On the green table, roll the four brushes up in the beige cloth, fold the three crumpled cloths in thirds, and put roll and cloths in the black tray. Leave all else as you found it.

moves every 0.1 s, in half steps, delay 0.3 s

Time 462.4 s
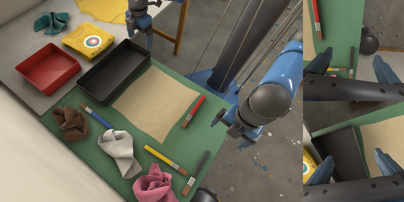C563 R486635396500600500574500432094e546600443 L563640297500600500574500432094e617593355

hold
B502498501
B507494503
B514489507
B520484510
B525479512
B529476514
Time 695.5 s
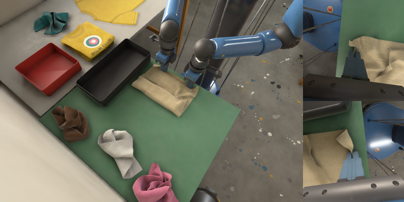C563 R514673389498600497559503581002e529611469 L545673366498600497441497419002e624613384

R486450478489500508500 L486450478489500508500
R482456476490500507500 L482456476490500507500
R478460471491500505500 L478460471492500507500
R475468466495500503500 L475468466495500503500
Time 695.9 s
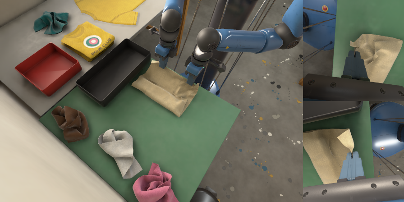C563 R512661385493599491558511580002e529611469 L543661362494599491441489420002e624613384

R474474464 L473474462
R472478461502500499500 L472478461501500497500
R469482460504500498500 L471482459504500498500
R471488459504500498500 L471488459504500498500
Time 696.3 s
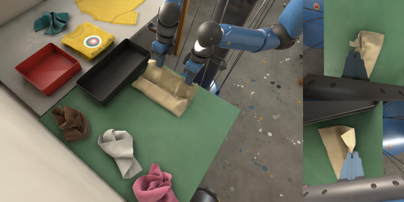C563 R507653379490598486558517580002e529612465 L538653356490599486442483420002e620613384

R471494459505500497500 L469494460504500495500
R472502461509500495500 L470502462508500493500
R473510462513500491500 L472510461511500492500
R473516462516500487500 L473516462515500490500
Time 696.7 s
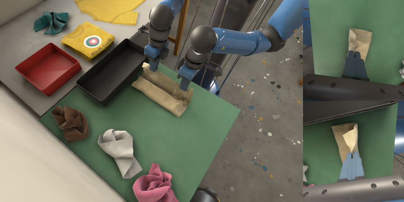C563 R500650369492599489558514580002e526614449 L530650346493599490441487420002e606613379

R473520462517500486500 L474518464517500486500
R475522466518500488500 L476522468517500486500
R478524469518500488500 L477524469518500488500
R478530473518500488500 L479530470518500488500
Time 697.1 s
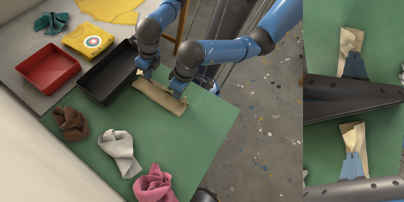C563 R493653360501600501559499581002e520613433 L524653337501600501441502419002e593611372

R478534473517500489500 L480534472518500488500
R485538476516500487500 L483538477517500489500
R489540483514500488500 L487540484515500490500
R493540490515500490500 L494540489514500488500
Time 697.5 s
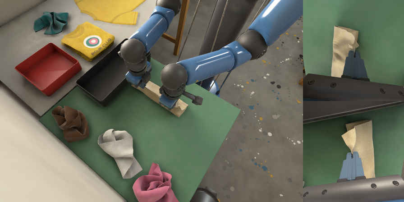C563 R489659354509599514558484580002e515610422 L520659331510599514442517421002e584608365

R497538495515500490500 L497538495512500489500
R498532496511500492500 L499532498511500492500
R499524498508502493500 L499524498509500495500
R500512500 L499512498504500498500
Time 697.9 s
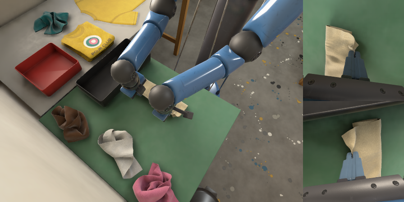C563 R487669351519594527555467577002e508604408 L517669328520594526444533424002e572600356

hold
L501498502500500500500
hold
hold
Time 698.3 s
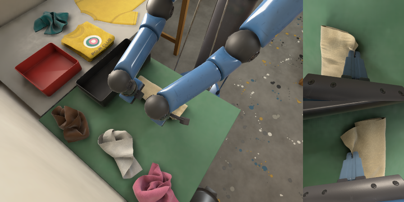C563 R487672351522593530555463575002e506601404 L517672328523593530445538425002e568597353

R495500496 L498502496
R493502492498498501500 L493502492498500501500
R492502489 L492502489496500502500
R492502489499500503500 L493502490496500502500
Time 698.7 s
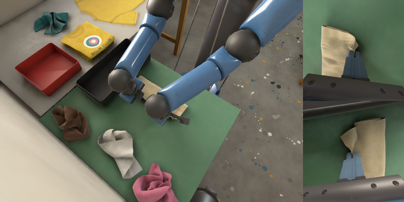C563 R486672350522593530555463575002e506601404 L517672328522593530445538425002e568597353

R493500490497500504500 L494502489
R496502493 L495502491498500501500
R498500496
hold
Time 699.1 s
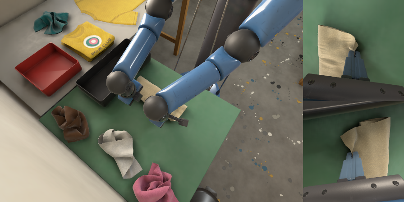C563 R485673348520594529555465576002e505600402 L515673326521594528445535425002e567596352

hold
R500500500
hold
R500500500500500500508 L500500500501500502508
hold
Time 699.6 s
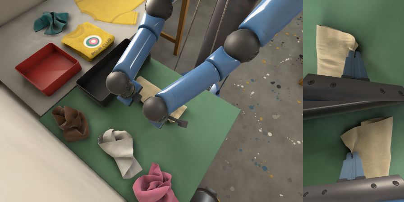C563 R484673348520594528555465576002e505600402 L515673325521594528445535424002e566595351

hold
hold
R500498500
hold
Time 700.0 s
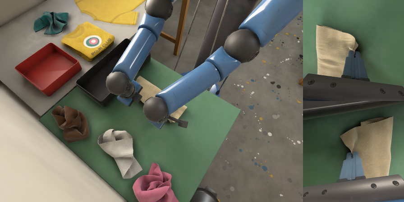C563 R484673348520594528555465576010e505600402 L515673325520594528444535425002e567595351

R500498500500500500508 L500498500500500500508
hold
hold
hold
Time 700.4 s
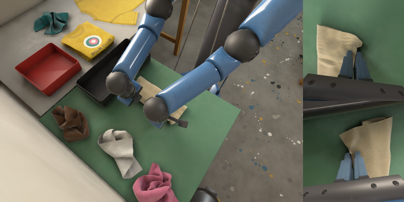C563 R484673347520594528555465576017e505600402 L515673325520594528444535425017e567595351

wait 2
R500500500
R496498493496500502500 L494498494496500502500
R491496487495500503504 L491498487495500503504
R487496484493500504500 L489496483491500505500
R489492483490500507511 L489492483490500507511
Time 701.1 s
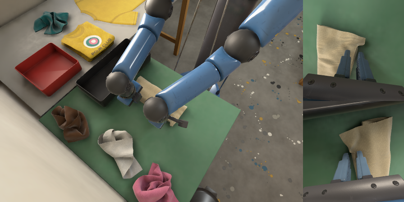C563 R484673347520594528555466576018e505600402 L515673325520594528444534424018e567595351

R496480493487500509500 L494480494489500508500
R506470506485500510519 L504470507485500510522
R511466517486500512500 L511466517485500510500
R516468521486500512519 L517468523485500510518
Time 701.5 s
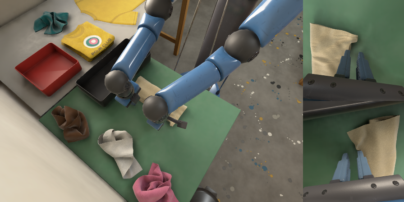C563 R482670344515597520556475579029e506601404 L512670321515597520443525422029e568597353

R522482527487500509500 L518482533485500510500
R528496535488500507527 L521496543487500509526
R536502544488502507500 L522502554489500508500
R538502550489502508521 L522502561490500507522
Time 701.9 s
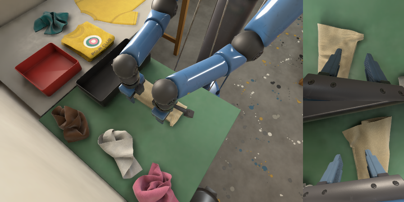C563 R484664347507599511558487580059e511606413 L515664325508599510441513420058e577603359

R536502544492500507500 L519502556492500507500
R528502535493500504500 L515502544496500505500
R515502519 L509502525499500503500
hold
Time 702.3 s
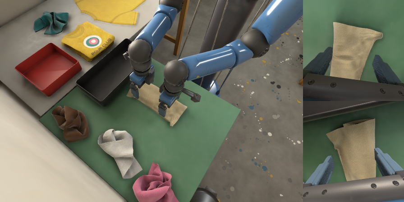C563 R492664357501600502559498581094e519612429 L519665337501600501441502419094e589610370

hold
L499500498500500500500
hold
hold
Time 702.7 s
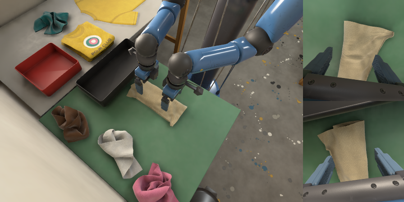C563 R495665361500600499559500581094e522613436 L521665341500600500441500419094e594611374

L501498502
hold
hold
R503512501500500500496 L501512502500500500496
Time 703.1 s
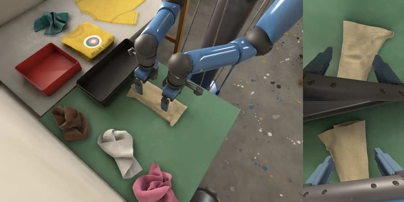C563 R495665361500600499559500581094e522613436 L521665341499600500441500419094e594612374

R505522504 L502522504
R504530507 L502528504
R502532504 L501530502
R501530502500500500496 L500530500500500500496
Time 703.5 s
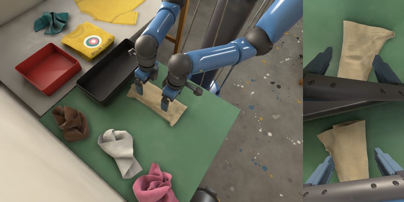C563 R495667361500600499559500581094e522613436 L521667342500600500441500419094e594612374

R500524500 L500526500
R500514500500500500497 L500514500
hold
hold
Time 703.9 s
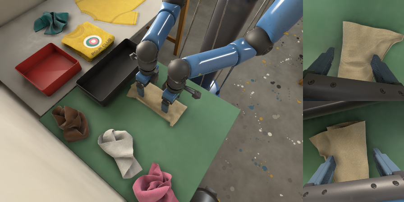C563 R495673361500600500559500581087e522613437 L521673342500600500441500419086e595612374

R501500502500500500497 L500500500500500500497
R500500500
R499500498500500500497 L499500498500500500497
hold
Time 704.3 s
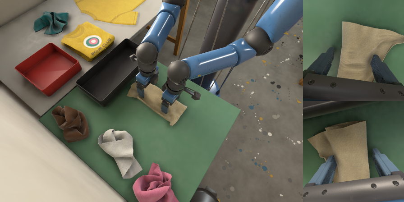C563 R495674361500600499559500581081e522613437 L521674342500600500441500419083e595612374

hold
R501498502500500500497 L500498500500500500497
R500498500
R500500500500500500497 L499498498500500500497
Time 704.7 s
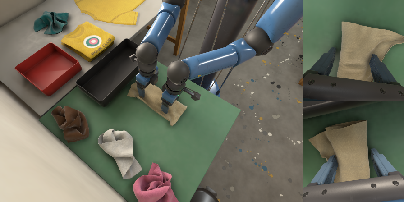C563 R495674361500600500559500581078e522613437 L521674342500600500441500419080e594612374

hold
L500500500500500500497
R500500500500500500497
L500500500500500500497
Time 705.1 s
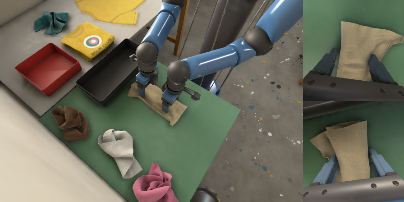C563 R495674361500600499559500581072e522613436 L521674341500600500441500419074e594612374

R500498500500500500497
L499500498500500500497
R499500498500500500497
hold
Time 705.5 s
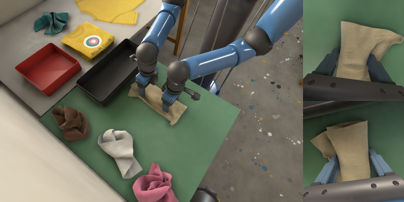C563 R495674361500600499559500581066e522613437 L521674341500600500441500419068e594612374

R500500500
hold
hold
hold
hold
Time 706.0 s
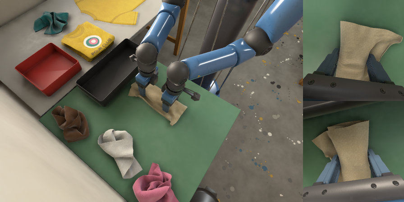C563 R495674361500600499559500581064e522613436 L521674341500600500441500419065e594611374

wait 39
R500500500500500500497 L500498500500500500497
hold
hold
hold
R500500500500500500497 L500500500500500500497
